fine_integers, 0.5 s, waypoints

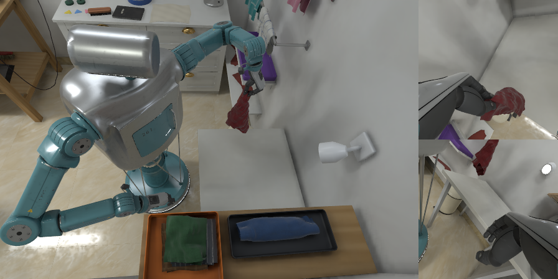R 304 -163 99, 4 7 -100, 53 85 8, 33, tips 15 23 125, 21 71 126, 4 71 125. L 298 408 346, -35 -13 -93, -87 -34 37, 0, tips 17 -44 124, 20 -54 127, 5 -47 126. Base. Camera 560 -267 1079, -27 43 -86, 77 63 8
30419,-16276,9948,8586,29968,1274,3297,1517,2273,12451,2099,7076,12562,413,7063,12515,29837,40753,34623,23221,-15910,-3112,0,1652,-4439,12382,2013,-5436,12658,523,-4734,12611,0,0,0

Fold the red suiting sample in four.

30421,-16276,9948,8586,29968,1274,3288,1520,2256,12447,2113,7065,12526,418,7103,12538,30103,40189,33983,20497,-20928,-5050,0,1667,-5992,11693,1954,-3833,12020,476,-4085,12146,2,-11,0
